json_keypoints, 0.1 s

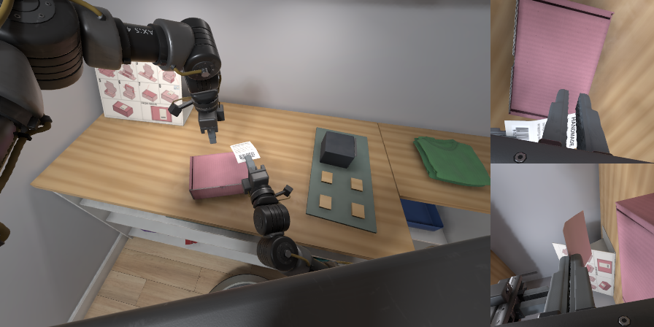R 499 -90 158, 99 10 -5, -5 -1 -100, 0. L 575 14 202, 0 0 -100, 100 -3 0, 10. Head -10 53. Camera 123 -13 647, 59 -10 -80, -17 -98 0
{"right": {"points": [379.5, -101.4, 164.4, 499.3, -89.9, 168.0, 498.2, -90.0, 148.0]}, "left": {"points": [575.0, 14.7, 322.1, 589.6, 14.0, 202.0, 559.5, 15.0, 202.1]}, "head": [-0.174, 0.924]}

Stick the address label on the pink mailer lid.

{"right": {"points": [373.1, -30.0, 153.6, 493.4, -32.8, 156.8, 492.3, -32.8, 136.8]}, "left": {"points": [575.1, 14.3, 321.9, 589.7, 13.4, 201.9, 559.5, 14.4, 202.0]}}
